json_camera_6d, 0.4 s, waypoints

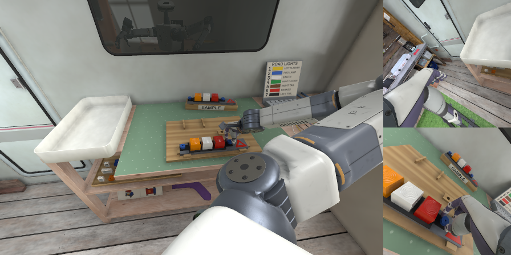R 186 63 715, 0 77 64, -13 -63 76, 3, tips 3 35 125, 27 60 126, 7 45 70, -10 41 62, -21 41 56. L -493 98 348, 0 78 63, 86 32 -40, 96, tips 15 12 123, 21 -106 124, 4 -106 125, -13 -107 122, -28 -104 102. Base. Head -59 39. Camera 552, 0 -78 -63
{"right": {"position": [0.186, 0.063, 0.715], "rotation": [-0.991, 0.083, -0.102, -0.132, -0.630, 0.765], "gripper": 0.003, "thumb": [0.003, 0.035, 0.125], "index": [0.027, 0.060, 0.126], "middle": [0.007, 0.045, 0.070], "ring": [-0.010, 0.041, 0.062], "little": [-0.021, 0.041, 0.056]}, "left": {"position": [-0.493, 0.098, 0.348], "rotation": [0.518, -0.535, 0.667, 0.855, 0.324, -0.404], "gripper": 0.096, "thumb": [0.015, 0.012, 0.123], "index": [0.021, -0.106, 0.124], "middle": [0.004, -0.106, 0.125], "ring": [-0.013, -0.107, 0.122], "little": [-0.028, -0.104, 0.102]}, "base": [0.000, 0.000, 0.000], "head": [-1.026, 0.675]}

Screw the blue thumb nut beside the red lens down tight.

{"right": {"position": [0.186, 0.064, 0.715], "rotation": [-0.989, 0.093, -0.111, -0.145, -0.628, 0.764], "gripper": 0.000, "thumb": [0.016, 0.040, 0.121], "index": [0.018, 0.054, 0.123], "middle": [0.007, 0.045, 0.069], "ring": [-0.010, 0.041, 0.062], "little": [-0.021, 0.041, 0.056]}, "left": {"position": [-0.493, 0.098, 0.348], "rotation": [0.518, -0.535, 0.668, 0.855, 0.324, -0.404], "gripper": 0.096, "thumb": [0.015, 0.012, 0.123], "index": [0.021, -0.106, 0.124], "middle": [0.004, -0.106, 0.125], "ring": [-0.013, -0.107, 0.122], "little": [-0.028, -0.104, 0.102]}, "base": [0.000, 0.000, 0.000], "head": [-1.026, 0.676]}
